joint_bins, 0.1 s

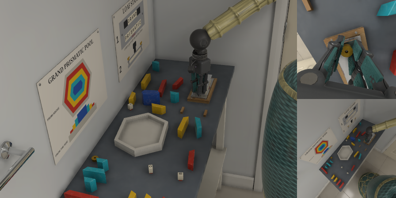R joints 131 42 42 119 -70 -62 158, 640 -197 910, 0 0 -100, 99 -15 0, 20. Torso joints 562. Base. Camera -259 1017 1791, 60 -60 -52, -73 -68 -5

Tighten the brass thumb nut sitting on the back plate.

128 128 128 128 128 128 128 73 128 128 128 128
